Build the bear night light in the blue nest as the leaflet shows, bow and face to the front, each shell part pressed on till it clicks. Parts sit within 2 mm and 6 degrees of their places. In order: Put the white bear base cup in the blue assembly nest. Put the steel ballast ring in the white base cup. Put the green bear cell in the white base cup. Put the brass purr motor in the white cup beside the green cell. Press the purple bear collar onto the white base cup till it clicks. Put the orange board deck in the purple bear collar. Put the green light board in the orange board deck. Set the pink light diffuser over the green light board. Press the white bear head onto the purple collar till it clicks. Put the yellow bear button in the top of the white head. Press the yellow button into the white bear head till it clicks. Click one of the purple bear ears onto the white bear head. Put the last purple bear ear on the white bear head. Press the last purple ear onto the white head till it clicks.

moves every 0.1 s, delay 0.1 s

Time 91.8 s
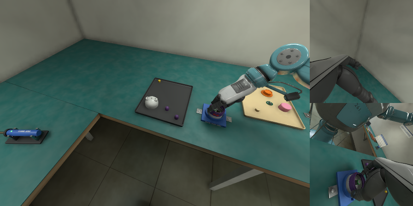C548 R563588323492598519404498471032t515514624i515578625m506545563e624545265 L476491332552556564576504435096t515512623i521394624m504394625e403491277

R500500500500497500500
R500500500
hold
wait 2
R500500500500497501500
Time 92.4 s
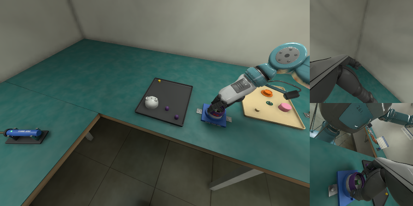C548 R563588324491598518406498467032t516514624i514578625m506545563e624545266 L476491332552556564576504435096t515512623i521394624m504394625e403491277

R500500500500496501500
R500500500500497500500t502534491
hold
hold
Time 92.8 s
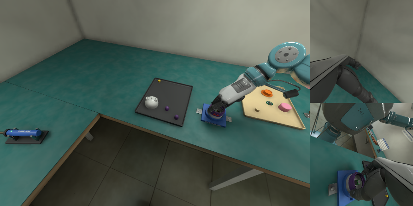C548 R563588324490598518407497463032t517514625i514578625m506545563e623546266 L476491332552556564576504435096t515512623i521394624m504394625e403491277

hold
hold
Rt500518497i503483497
R500499500t501500500i500499500
Rt500499500i500501500
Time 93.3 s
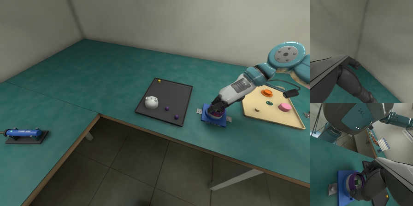C548 R563588324490598518407498463033t517513624i514578625m506545563e623546266 L476491332552556564576504435096t515512623i521394624m504394625e403491277

Rt500499500i499502500
Rt500499500i500502500
R500498500t500498500i500502500
R500493500t499492500i500508500m500499504
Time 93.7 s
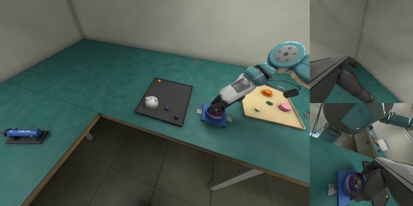C548 R563588324490598518407498463037t517511625i514581625m506545563e623546266 L476491332552556564576504435096t515512623i521394624m504394625e403491277

R500489500t499493500i501508500m500499506
R500488500t499496500i501505500
R500489500m500500506
R500493500t499501500m500500506
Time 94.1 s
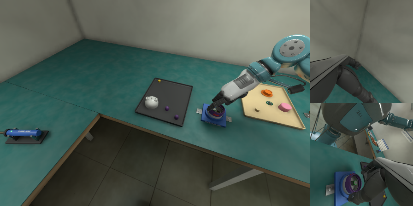C548 R563583324490598518407498463046t516505625i514588625m506544568e623544267 L476491332552556564576504435096t515512623i521394624m504394625e403491277

hold
Rm500500503
hold
hold
R503494501t500504500i500494500
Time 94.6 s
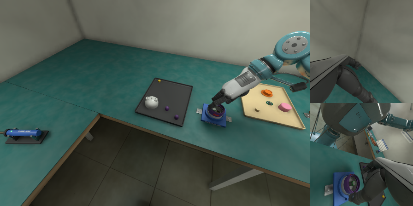C548 R563582324490598518407498463045t515506625i515588625m506544574e623544267 L476491332552556564576504435096t515512623i521394624m504394625e403491277

R507488503t500510500i500489500
R511490505501503500500t500511500i500488500
R515496506502507501500t500510500i500495500
R526500510504510501500t500502500i500496500
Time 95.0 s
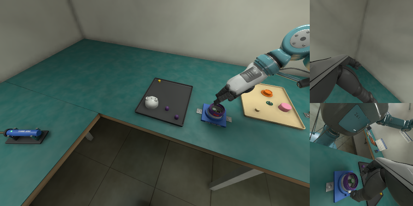C548 R566579325490598519406498466031t515514625i515577625m506544574e623542266 L476491332552556564576504435096t515512623i521394624m504394625e403491277

R536502514505512501500t500502500e511497485
R543503517505514501500t500498500e511497483
R546502518506515501500t500508499i501491499m500500499e510499484
R547502519506515500500t500502500i500499500m500500501e508500486
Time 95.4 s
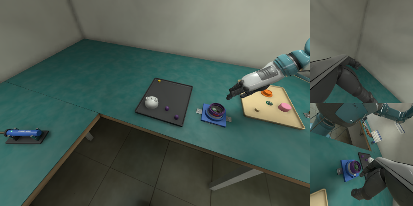C548 R582579332493596528401498484028t515516625i515575625m506544574e628542260 L476492332552556564576504435096t515512623i521394624m504394625e403491277

R546502519506515500500t501507499i501494499m500500499e506500490
R546502519506515500500t500499500i500504500m500500501e505500491
R546502518506516499500
R546502518506516499500
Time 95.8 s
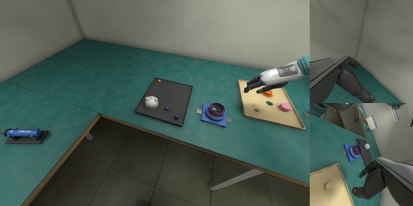C548 R602580340500593536400498506021t515521624i516572625m506543574e630542255 L476491332552556564576504435096t515512623i521394624m504394625e403491277

R545502519506515498500
R544502518506514498500t500499500
R540502517505514498500
R531503513505513498500
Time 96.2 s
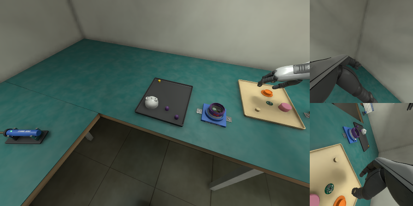C548 R622581348510590543404498527024t515520624i515574625m506543574e631543255 L476491332552556564576504435096t515512623i521394624m504394625e403491277

R521504509504511498500
R517511507503507498500
R516518507
R511521505500501500500
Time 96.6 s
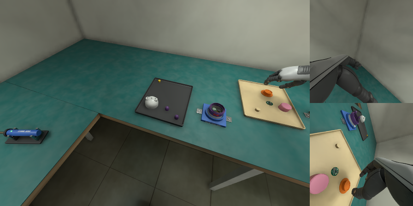C548 R631584352518587545408499539025t515519624i515574625m506543574e631544255 L476491332552556564576504435096t515512623i521394624m504394625e403491277

R504517503e497502503
R501510500
R500503500
hold
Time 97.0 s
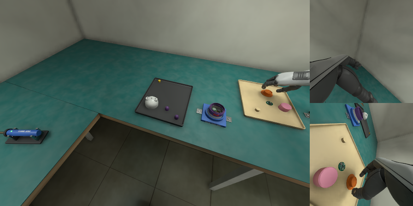C548 R634590353518587545408498540025t515519624i515574625m506543574e629545257 L476491332552556564576504435096t515512623i521394624m504394625e403491277

hold
hold
R500504500
R500509500
R499510500
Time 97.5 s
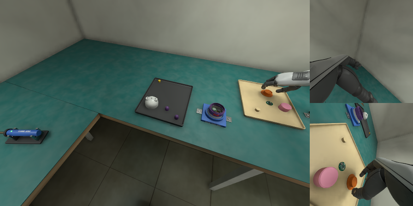C548 R633591353518587545408499540025t515519624i515574625m506543574e629546257 L476491332552556564576504435096t515512623i521394624m504394625e403491277

R499508500
R500504500
hold
hold
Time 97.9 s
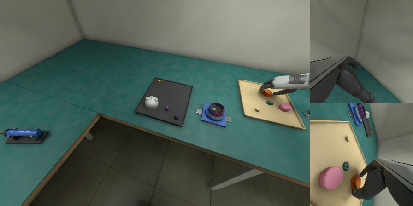C548 R633594353518587545408498540025t515519624i515574625m506543574e629547257 L476491332552556564576504435096t515512623i521394624m504394625e403491277

hold
Rt500505500i500496500
hold
hold
Rt500504500i500497500
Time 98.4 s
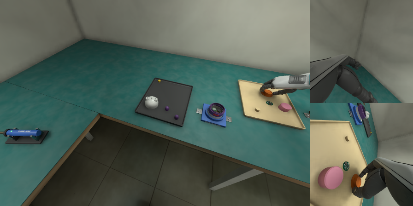C548 R633594353518587545408498540019t515523624i515572625m506543574e629547257 L476491332552556564576504435096t515512623i521394624m504394625e403491277

Rt500503500i500497500
Rt500503500i500497500
Rt500504500i500497500
Rt500499500i500501500
Rt500503499i500497499m500500499
Rt501507498i501493498m500500497
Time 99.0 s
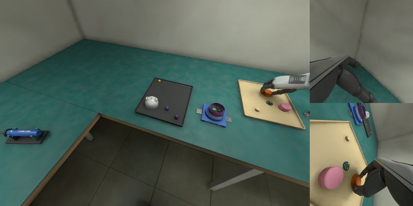C548 R633594353518587545408499540016t515526624i515570625m506543574e629547257 L476491332552556564576504435096t515512623i521394624m504394625e403491277

R499495499t501509498i501492498
R497486499m500500497
R492480497501499500500m500500497
R485481493500497500500m500500497
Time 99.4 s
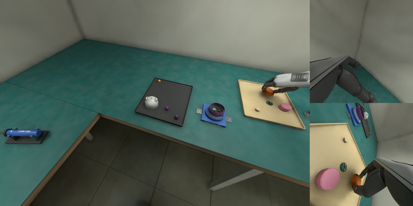C548 R632590353518587545408498540013t515528624i516568625m506544571e629546257 L476491332552556564576504435096t515512623i521394624m504394625e403491277

R476485489500495500500m500500497
R464489485500494500500m500500497
R457492481500493500500
R453493479500492501500m500500497
